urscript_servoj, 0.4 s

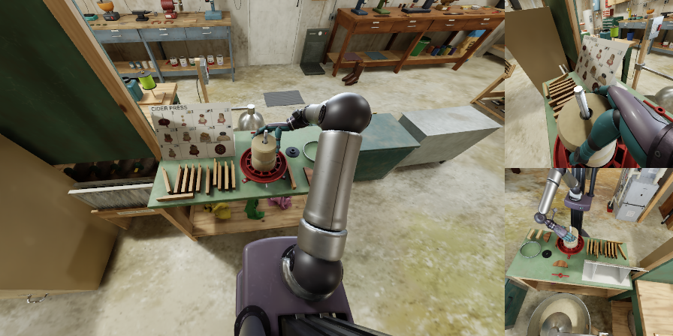R joints 13 49 2 75 54 80 -67, 564 76 206, -52 48 -71, 66 75 2, 96, tips 15 -21 119, 20 113 120, 3 112 123, -13 109 121, -28 105 101. Torso joints 695. Base. Camera 18 151 772, 59 -2 -81, -3 -100 0
servoj([0.2294, 0.8592, 0.0334, 1.3121, 0.9410, 1.4007, -1.1765])
rq_move(0)
set_thumb([0.015, -0.021, 0.119])
set_index([0.020, 0.113, 0.120])
set_middle([0.003, 0.112, 0.123])
set_ring([-0.013, 0.109, 0.121])
set_little([-0.028, 0.105, 0.101])
set_torso([0.695])
set_base([0.000, 0.000, 0.0000])

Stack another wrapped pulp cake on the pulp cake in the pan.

servoj([0.2325, 0.8976, 0.0393, 1.3169, 0.9423, 1.3702, -1.2118])
set_thumb([0.012, 0.010, 0.125])
set_index([0.020, 0.087, 0.126])
set_middle([0.005, 0.094, 0.125])
set_ring([-0.011, 0.096, 0.124])
set_base([0.000, 0.000, 0.0006])
